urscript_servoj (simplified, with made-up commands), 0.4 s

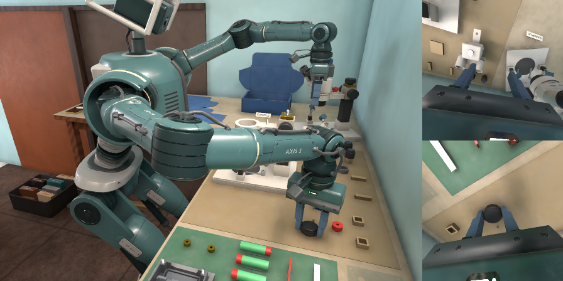R joints 101 55 -110 93 96 -78 -26, 490 -312 17, 0 0 -100, -89 46 0, 38. L joints 116 16 -113 58 119 -91 28, 574 130 191, 0 0 -100, 16 99 0, 71. Torso joints 263. Base. Camera 325 -852 472, -9 91 -41, 100 10 -1
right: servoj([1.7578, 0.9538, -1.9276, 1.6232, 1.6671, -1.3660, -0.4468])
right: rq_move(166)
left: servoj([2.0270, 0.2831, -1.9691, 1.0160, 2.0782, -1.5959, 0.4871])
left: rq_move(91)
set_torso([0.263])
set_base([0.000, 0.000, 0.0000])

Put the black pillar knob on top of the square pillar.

right: servoj([1.8920, 0.9111, -1.8837, 1.6626, 1.7566, -1.4973, -0.4211])
right: rq_move(190)
left: servoj([2.0260, 0.2831, -1.9692, 1.0161, 2.0777, -1.5947, 0.4872])
set_base([0.000, 0.000, 0.0002])
